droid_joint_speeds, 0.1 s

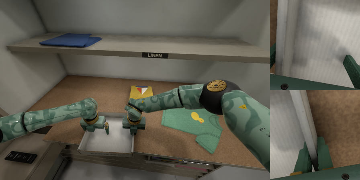R joints 95 -4 -124 77 -100 63 -121, 444 46 23, 0 4 -100, 5 -100 -4, 11. L joints 61 50 -79 104 92 -96 86, 433 252 16, 0 2 -100, 4 -100 -2, 109. Torso joints 336. Base. Head 6 40. Camera 150 8 582, 76 7 -65, 10 -100 0

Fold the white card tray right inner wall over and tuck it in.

[-0.01, -0.09, -0.03, -0.14, 0.06, 0.12, -0.11, 0.95, 0.00, 0.00, 0.00, -0.01, 0.00, 0.00, -0.01, 0.00, 0.000, 0.000, 0.000, 0.00, 0.00, 0.00]
